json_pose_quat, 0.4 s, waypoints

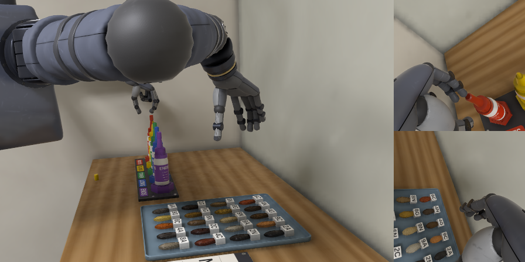R 406 -314 237, 0 0 -100, 95 30 0, 96, tips 15 -12 123, 21 106 124, 4 106 125, -13 107 122, -28 104 102. L 606 381 205, 0 0 -100, -92 39 0, 30, tips 15 -24 125, 24 -69 126, 6 -69 126, -10 -39 65, -21 -39 58. Base. Camera -173 -949 395, 60 78 -18, 79 -61 -5
{"right": {"position": [0.406, -0.314, 0.237], "rotation": [0.001, 0.593, 0.805, 0.001], "gripper": 0.096, "thumb": [0.015, -0.012, 0.123], "index": [0.021, 0.106, 0.124], "middle": [0.004, 0.106, 0.125], "ring": [-0.013, 0.107, 0.122], "little": [-0.028, 0.104, 0.102]}, "left": {"position": [0.606, 0.381, 0.205], "rotation": [0.000, 0.553, -0.833, 0.000], "gripper": 0.030, "thumb": [0.015, -0.024, 0.125], "index": [0.024, -0.069, 0.126], "middle": [0.006, -0.069, 0.126], "ring": [-0.010, -0.039, 0.065], "little": [-0.021, -0.039, 0.058]}, "base": [0.000, 0.000, 0.000]}

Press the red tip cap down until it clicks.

{"right": {"position": [0.406, -0.315, 0.237]}, "left": {"position": [0.603, 0.382, 0.190], "rotation": [0.001, 0.553, -0.833, -0.001], "index": [0.024, -0.070, 0.126], "ring": [-0.010, -0.040, 0.065], "little": [-0.021, -0.038, 0.059]}}
